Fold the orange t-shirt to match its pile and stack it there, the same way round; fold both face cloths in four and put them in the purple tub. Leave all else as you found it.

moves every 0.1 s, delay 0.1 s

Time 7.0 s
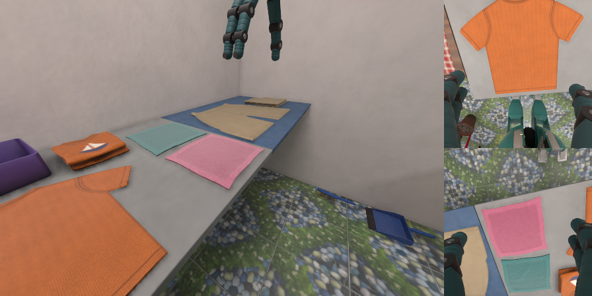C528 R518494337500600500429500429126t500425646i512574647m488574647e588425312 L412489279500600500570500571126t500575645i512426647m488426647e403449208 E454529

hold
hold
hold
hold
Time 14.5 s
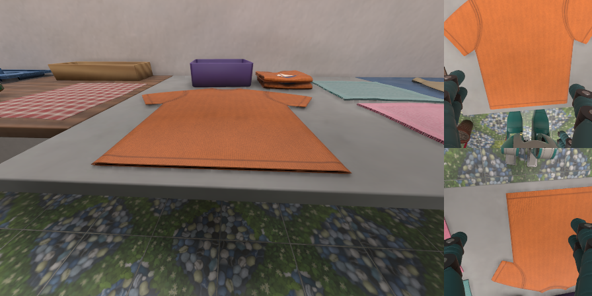C534 R532488292494600498400495507126t500425646i512574647m488574647e607442276 L495478333500600500598500480126t500575645i512426647m488426647e429450319 E511534

R496500499501500497500e491491503
R498500499501500498500e495493501
Re497498501
R499499500
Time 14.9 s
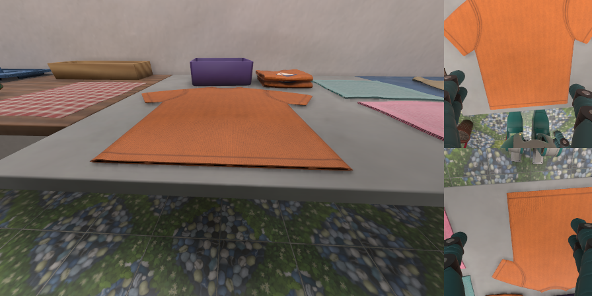C534 R530487292500600500400500506126t500425646i512574647m488574647e604437277 L495478333500600500598500480126t500575645i512426647m488426647e430450319 E511534

hold
hold
hold
R496500500t500507500i500493500m500493500 L496500502t500492500i500508500m500508500
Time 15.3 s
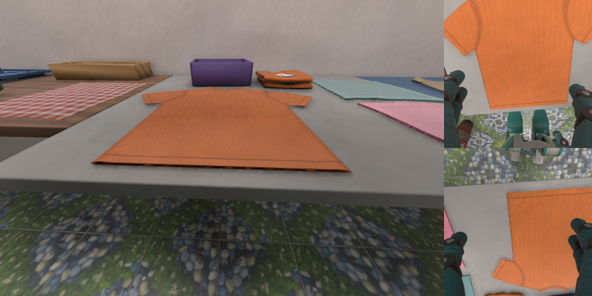C534 R530487291500600500400500506126t500425646i512574647m488574647e603438278 L495478333500600500598500480126t500575645i512426647m488426647e429450319 E511534

R491500500t500512500i500488500m500488500 L492501503t500488500i500512500m500512500e491496498
R486500500t500511500i500489500m500489500 L489503504500499500500t500489500i500511500m500511500e488495497
R485500500t500509499i500490499m500490499 L488503505t500491500i500511500m500511500e486494496
R484501500t500507500i500489500m500489500 L488503506500499500500t500493500i500511500m500511500e485492495
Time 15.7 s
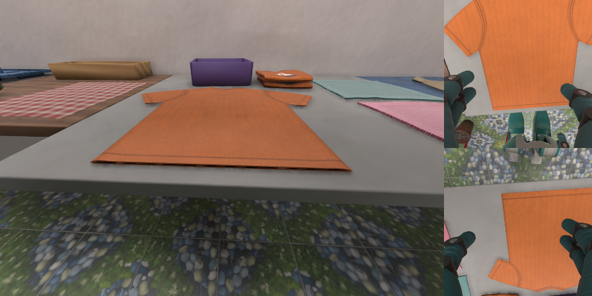C534 R525487291500600500400500506107t500437646i512561647m488561647e600437280 L492479335500600500598500480107t500563646i512438647m488438647e426449318 E511534

R483503499t500506500i500489500m500489500 L487504506500499500500t500494500i500511500m500511500e486491495
R481502500t500506500i500488500m500488500 L485504507500499500500t500494500i500511500m500511500e484491494
R480503500t500506500i500489500m500489500 L484506508500498500500t500494500i500511500m500511500e483492494
R479503500t500507500i500489500m500489500 L484506508t500493500i500511500m500511500
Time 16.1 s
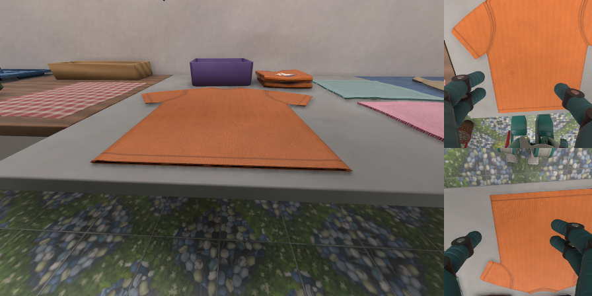C534 R517488291500600500400500506085t500445646i512547647m488547647e593437284 L485481338500600500598500482086t500555646i512452647m488452647e419445316 E511534

R478505499t500508500i500488500m500488500 L483508508500498500500t500492500i500511500m500511500
R478507499t500509500i500488500m500488500 L482510508t500491500i500512500m500512500
R477507500t500509500i500488500m500488500 L483509509501498500500t500491500i500512500m500512500
R477507500t500509500i500488500m500488500 L483510509t500491500i500512500m500512500
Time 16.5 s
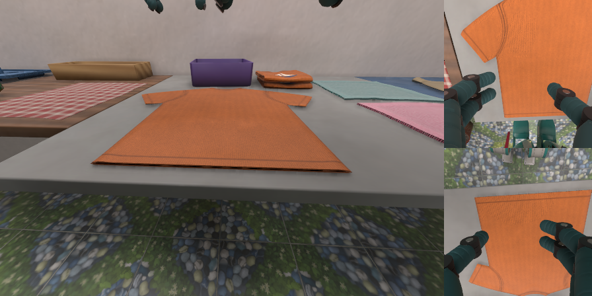C534 R508491291500600500400500506062t500455646i512534647m488534647e584437288 L478485341500600500599500485062t500545646i512466647m488466647e413445314 E511534

R477508499t500511500i500494500m500494500 L483512509500498500500t500490500i500507500m500507500
R477509499t500512500i500494500m500494500 L483513509t500489500i500506500m500506500
R478510500t500512500e477501505 L484513509500498500500t500488500i500504500m500504500e487493493
R478511500t500502499i500498499m500498499 L484514509500498500500t500497499i500502499m500502499e488493492
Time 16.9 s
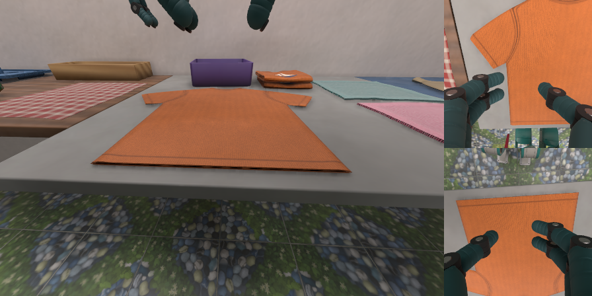C534 R497494291500600500400500506039t500468646i512524647m488524647e574439292 L470490345500600500599500487040t500533646i512475647m488475647e407448312 E511534

R479511500t500508498i500492498m500492498 L485514509500498500500t500492498i500508498m500508498
R479512500t500504500i500499500m500499500 L486516509500498500500t500495500i500501500m500501500
R479512500 L487514509501498500500
R481513500t500502500i500499500m500499500 L488515508500498500500t500496499i500501500m500501500
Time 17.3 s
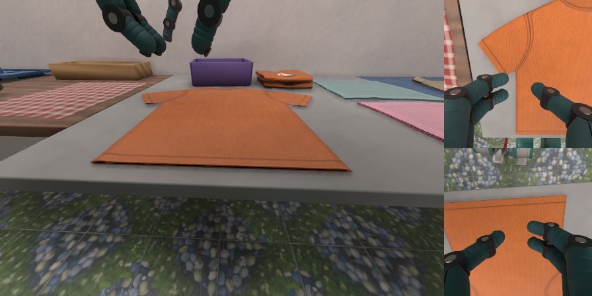C534 R488499291500600500400500506028t500475645i512520646m488520646e564440294 L464496349500600500600500491028t500525645i512480646m488480646e403447309 E511534

R482512500t500502500i500501500m500501500 L489515508500498500500t500499500i500499500m500499500
R483512500 L490515508500498500500
R484512500501500500500 L490515508
R485512500e484503500 L491516507500499500500
